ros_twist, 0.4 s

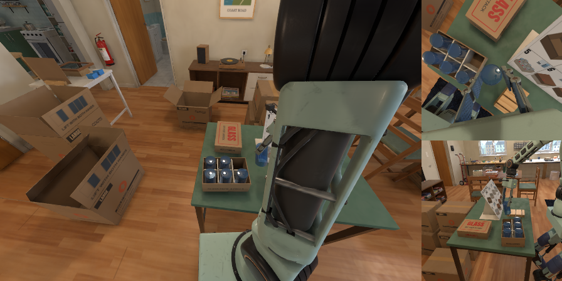R 414 -112 195, 17 17 -97, 69 -73 0, 52. Base. Camera 1 133 666, 70 -2 -72, -3 -100 0

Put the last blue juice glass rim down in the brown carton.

twist: {linear: {x: -0.017, y: 0.181, z: 0.008}, angular: {x: 0.37, y: -0.36, z: 0.00}}
gripper: {position: 0.040}
cmd_vel: {linear: {x: 0.000, y: 0.000}, angular: {z: 0.000}}
